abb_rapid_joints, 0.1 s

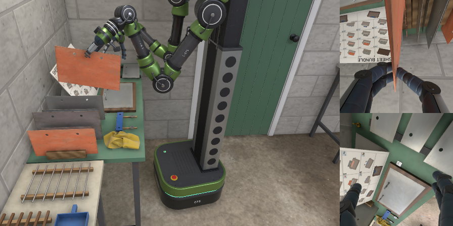R joints 37 -2 130 52 -88 142, 467 -332 985, 31 24 -92, -87 -33 -37, 126, tips 0 -75 145, 12 74 146, -12 74 147. L joints -12 24 134 -34 -105 -110, 599 151 1176, 64 -26 -73, 39 92 1, 0, tips 0 6 144, 12 -7 146, -12 -6 146. Torso joints 622. Base. Camera 536 1246 1583, -24 -80 -56, -97 25 5
T_ROB_R: MoveAbsJ [36.5,-2.5,129.9,52.3,-88.0,141.5], vmax, fine, tool0;
T_ROB_R: g_MoveTo 126.1;
T_ROB_R: Set_thumb [0.0,-75.1,145.3];
T_ROB_R: Set_index [11.5,73.9,146.5];
T_ROB_R: Set_middle [-11.5,74.2,146.7];
T_ROB_L: MoveAbsJ [-12.3,24.1,133.5,-33.8,-105.3,-109.6], vmax, fine, tool0;
T_ROB_L: g_MoveTo 0.0;
T_ROB_L: Set_thumb [0.0,5.9,144.2];
T_ROB_L: Set_index [11.5,-6.5,146.3];
T_ROB_L: Set_middle [-11.5,-6.3,146.1];
Set_torso [621.7];
Set_base [0.0,0.0,0.0];

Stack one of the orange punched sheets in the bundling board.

T_ROB_R: Set_thumb [0.0,-75.7,145.2];
T_ROB_R: Set_index [11.5,73.7,146.5];
T_ROB_R: Set_middle [-11.5,74.6,146.1];
T_ROB_L: MoveAbsJ [-15.3,21.6,139.3,-27.1,-104.3,-113.2], vmax, fine, tool0;
T_ROB_L: Set_thumb [0.0,-23.6,122.7];
T_ROB_L: Set_index [11.5,20.3,130.4];
T_ROB_L: Set_middle [-11.5,19.6,131.2];
